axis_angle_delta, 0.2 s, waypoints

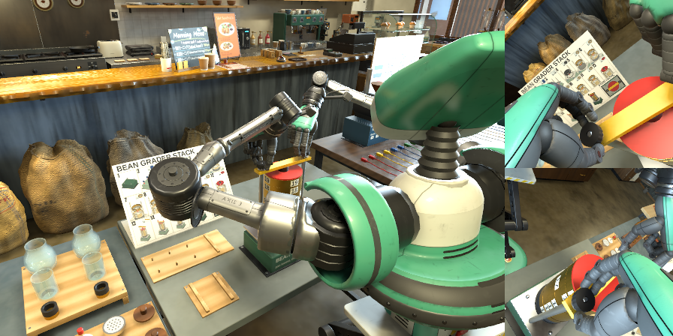R 502 -3 363, 0 2 -100, -60 80 2, 29, tips 15 25 124, 24 69 125, 6 69 125, -10 40 66, -21 39 59. L 470 156 364, 2 0 -100, -98 -18 -2, 30, tips 15 -24 124, 24 -69 125, 6 -70 125, -10 -40 66, -21 -39 59. Base. Camera -316 529 790, 82 -35 -45, -39 -92 1

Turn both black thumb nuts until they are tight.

right position: 0.0 0.1 0.0; rotation: -0.08 0.10 0.99 4.4; gripper: 2.8; thumb: 0.0 0.2 0.0; index: 0.0 0.0 0.0; middle: 0.0 -0.1 0.0; ring: 0.0 0.0 0.0; little: 0.0 0.0 0.0
left position: 0.0 0.0 0.1; rotation: 0.07 -0.01 1.00 5.1; gripper: 2.7; thumb: 0.0 -0.3 0.0; index: 0.0 0.1 0.0; middle: 0.0 0.1 0.0; ring: 0.0 0.0 0.0; little: 0.0 0.0 0.0
base: 0.0 0.0 0.0
